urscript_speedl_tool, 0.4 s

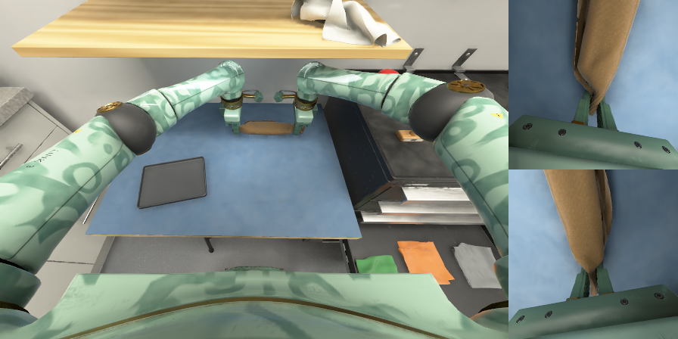R 160 469 472, 1 100 7, 3 -7 100, 14. L -68 469 476, 1 100 7, -4 7 -100, 14. Base. Head 0 58. Camera 1302, 0 85 53, 100 0 0

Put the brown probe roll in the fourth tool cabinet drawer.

speedl(in_tool([0.001, -0.003, 0.002, 0.00, 0.00, 0.00]), a=5) # right
rq_move(247) # right
speedl(in_tool([0.000, 0.004, 0.003, 0.00, 0.00, 0.00]), a=5) # left
rq_move(248) # left
set_base([0.000, 0.000, 0.000])
set_head([0.00, 0.00])
